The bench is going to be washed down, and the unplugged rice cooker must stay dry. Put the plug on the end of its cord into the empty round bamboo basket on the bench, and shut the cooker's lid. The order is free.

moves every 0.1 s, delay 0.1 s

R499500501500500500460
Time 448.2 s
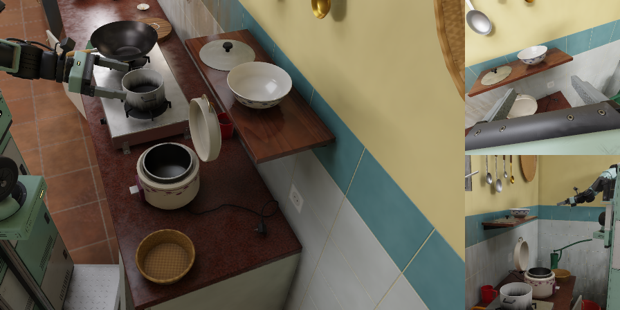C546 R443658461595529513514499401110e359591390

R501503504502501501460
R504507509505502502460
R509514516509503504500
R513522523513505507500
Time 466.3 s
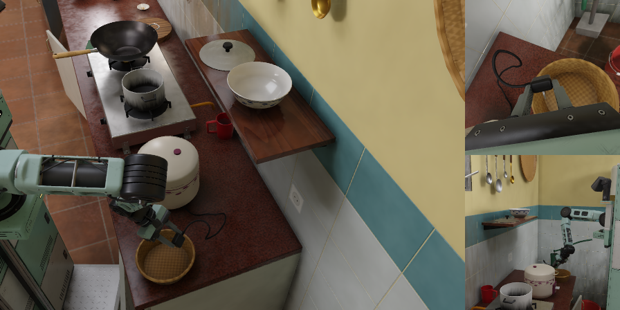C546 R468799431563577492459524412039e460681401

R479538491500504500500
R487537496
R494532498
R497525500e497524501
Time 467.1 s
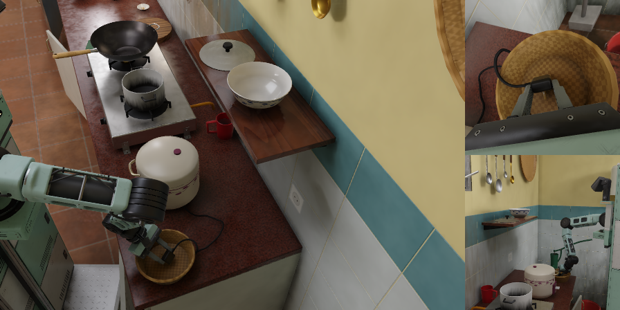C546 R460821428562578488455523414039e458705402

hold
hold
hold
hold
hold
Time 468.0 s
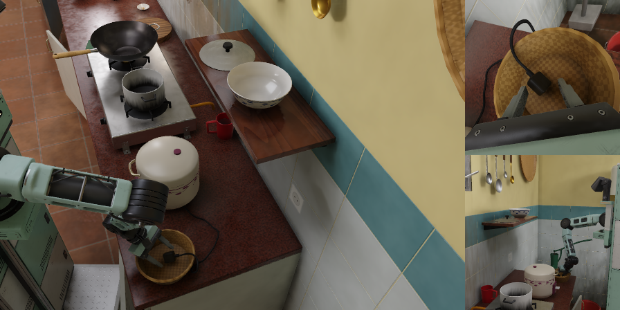C546 R461821429562578489455523414061e458705402

R491488501
R483476503
R476465504
R470455505
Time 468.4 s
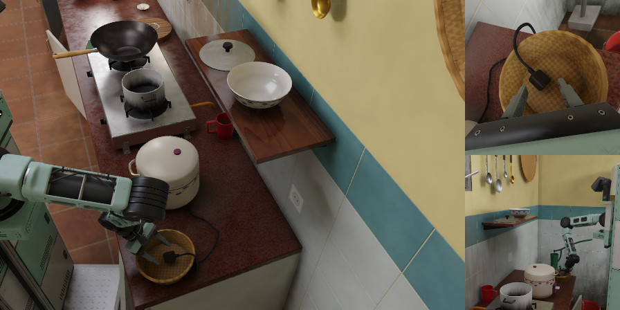C546 R455814429562578489455524414061e459701403

R466451505e503477506
R467452505e501482506
R470456505e501484506
R476464504e500487509
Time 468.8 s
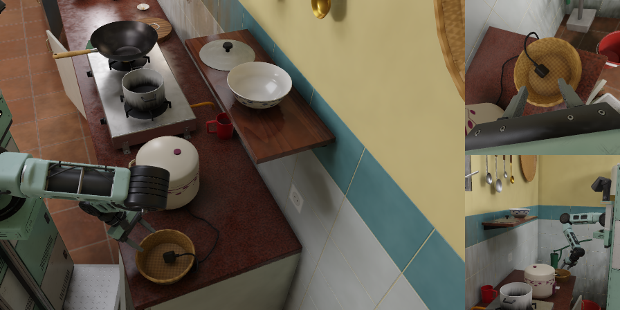C546 R443796432562578489455524414061e460693405

R481473503e500491508
R488484502e500496504
hold
hold
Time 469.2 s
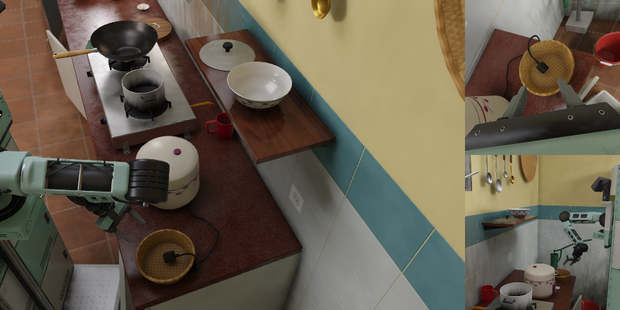C546 R438789433562578489455524414061e460691407

hold
hold
R499499500
hold
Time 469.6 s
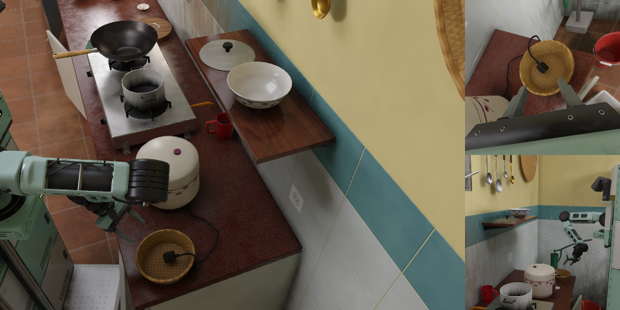C546 R438789433562578489455523414061e460691407

hold
hold
hold
hold
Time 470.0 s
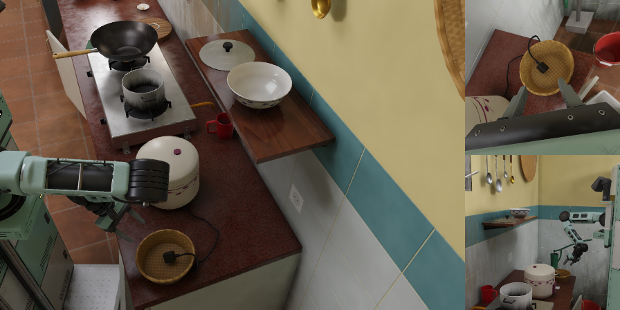C546 R438789433562578489455523414061e460691407

done
